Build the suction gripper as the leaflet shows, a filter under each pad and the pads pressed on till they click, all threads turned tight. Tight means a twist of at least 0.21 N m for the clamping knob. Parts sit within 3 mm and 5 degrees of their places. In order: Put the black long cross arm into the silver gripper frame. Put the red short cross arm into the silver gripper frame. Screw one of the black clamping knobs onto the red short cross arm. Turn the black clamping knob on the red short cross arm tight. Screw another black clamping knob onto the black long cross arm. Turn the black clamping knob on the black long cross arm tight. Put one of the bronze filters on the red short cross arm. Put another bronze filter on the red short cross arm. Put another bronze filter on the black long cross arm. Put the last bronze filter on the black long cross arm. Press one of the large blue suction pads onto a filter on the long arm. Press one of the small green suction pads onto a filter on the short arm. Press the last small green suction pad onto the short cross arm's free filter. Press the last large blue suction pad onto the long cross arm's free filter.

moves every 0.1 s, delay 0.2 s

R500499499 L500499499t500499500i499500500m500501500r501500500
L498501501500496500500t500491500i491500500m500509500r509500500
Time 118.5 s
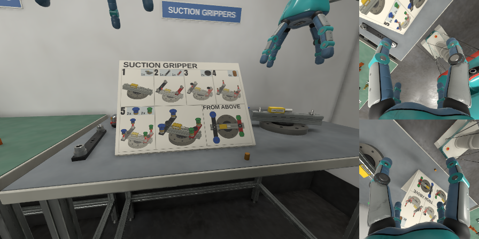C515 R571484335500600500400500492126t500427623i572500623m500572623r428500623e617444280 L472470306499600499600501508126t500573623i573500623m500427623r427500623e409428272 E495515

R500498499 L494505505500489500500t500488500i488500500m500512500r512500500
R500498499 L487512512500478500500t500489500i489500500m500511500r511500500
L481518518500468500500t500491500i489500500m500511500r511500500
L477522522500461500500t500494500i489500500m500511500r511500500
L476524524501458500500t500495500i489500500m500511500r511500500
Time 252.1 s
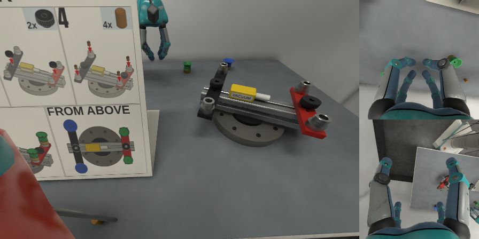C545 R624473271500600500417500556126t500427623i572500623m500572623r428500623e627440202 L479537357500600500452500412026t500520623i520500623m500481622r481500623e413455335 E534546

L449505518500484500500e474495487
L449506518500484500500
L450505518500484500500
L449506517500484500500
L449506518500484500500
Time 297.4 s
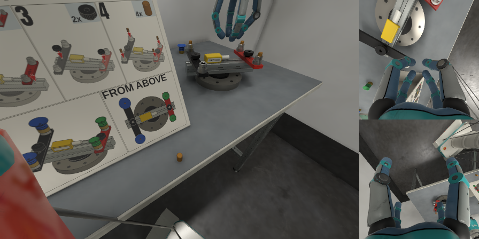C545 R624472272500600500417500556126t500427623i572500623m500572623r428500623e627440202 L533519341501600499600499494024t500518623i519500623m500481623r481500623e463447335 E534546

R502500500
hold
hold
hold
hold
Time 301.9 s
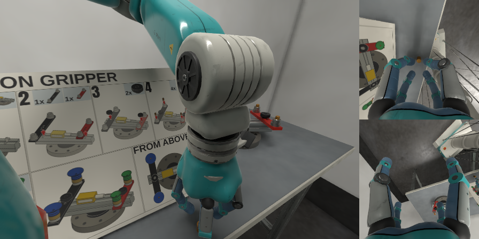C525 R629480252500600500425500566126t500427623i572500623m500572623r428500623e622448183 L511558282500600500598500482028t500520623i521500623m500479623r480500623e479467336 E541525

L498517499
L499514499
L499509499
L499504499
hold
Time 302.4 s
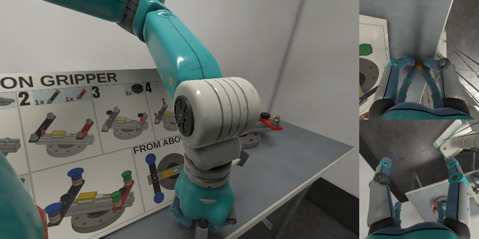C525 R629480252500600500425500566126t500427623i572500623m500572623r428500623e622448183 L511566281500600500598500482028t500520623i521500623m500479623r480500623e480474335 E541525

hold
Lt500495500i496500500m500504500r505500500
Li495500500m500505500
Lt500494500i495500500r506500500
Lt500494500i494500500m500505500r506500500
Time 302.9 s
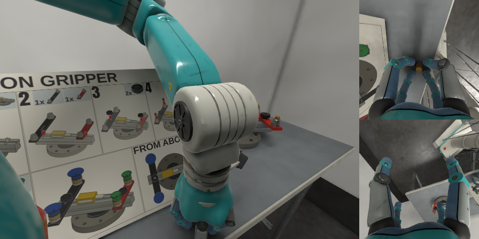C525 R629480252500600500425500567126t500427623i572500623m500572623r428500623e622448183 L511567281500600500598500482022t500517623i518500623m500481623r482500624e480475335 E541525

Lt500495500i494500500m500505500r506500500
Lt500494500i494500500m500505500r506500500
Li495500500m500505500
Lt500498499i496500498m500503498r504500498
Lt500495496i492500495m500508495r509500495
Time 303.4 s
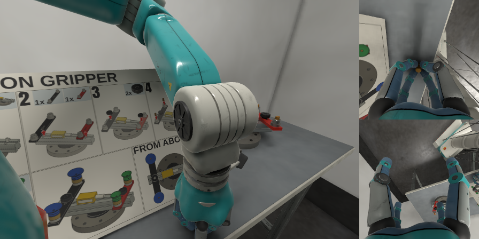C525 R629480252500600500425500566126t500427623i572500623m500572623r428500623e622448183 L511567281500600500598500482010t500510624i512500624m500487624r489500624e480475335 E541525

Lt500492495i488500493m500511494r512500493
Lt500492495i488500493m500511494r512500493
Li488500493m500511494r512500493
Lt500492496
Lm500512494r512500493
hold
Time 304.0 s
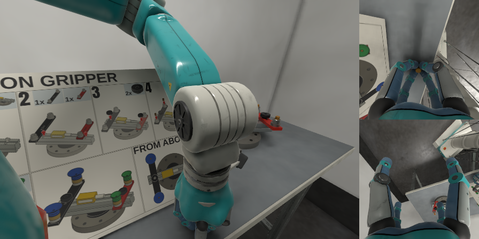C525 R629480252500600500425500566126t500427623i572500623m500572623r428500623e622448183 L511567281500600500598500482007t500509622i511500623m500489622r490500623e480475335 E541525

L500497500
L501486501
L503474503
L511466512
L519464522e491466502
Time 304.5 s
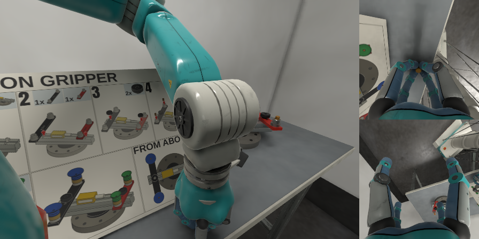C525 R629480252500600500425500566126t500427623i572500623m500572623r428500623e622448182 L511563282500600500598500482007t500509623i511500623m500489622r490500623e479471336 E541525

L525465530
L527468533
L528470535
L527471535
L524472538501500500500
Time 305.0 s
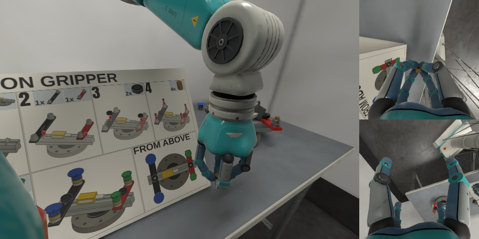C525 R629481252500600500425500566126t500427623i572500623m500572623r428500623e622448183 L521548294500600500598500482007t500509623i511500623m500489622r490500623e474458337 E541525

L521474541
L515479545
L508485548
L500492549
L495499547
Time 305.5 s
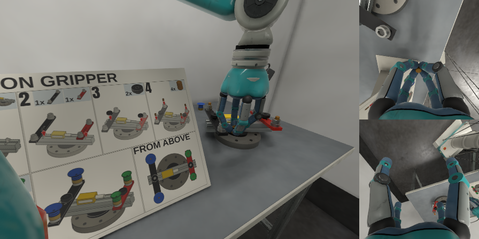C525 R629481252500600500425500566126t500427623i572500623m500572623r428500623e622448183 L534534316500600500598500482007t500509623i511500623m500489622r490500623e470453338 E541525

L494509532e493505503
L496515517e498508502
L499510506e501506501
hold
hold
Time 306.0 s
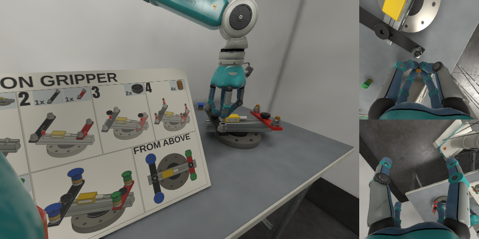C525 R629480252500600500425500567126t500427623i572500623m500572623r428500623e622448182 L533536336500600500598500482007t500509623i511500623m500489622r490500623e465456340 E541525

hold
hold
L503501502500500502500
L506503505500500504500
L506504504500500505500
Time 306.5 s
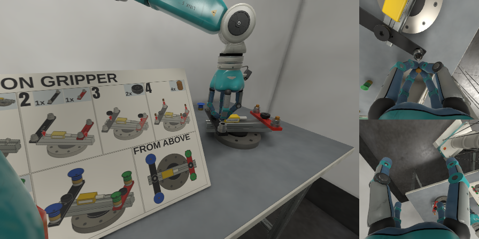C525 R629481252500600500425500566126t500427623i572500623m500572623r428500623e622448182 L533538336500600500598500482007t500509623i511500623m500489622r490500623e467457339 E541525

L504503502
L501503501500500501500
L499503500
L500503499
L500503499
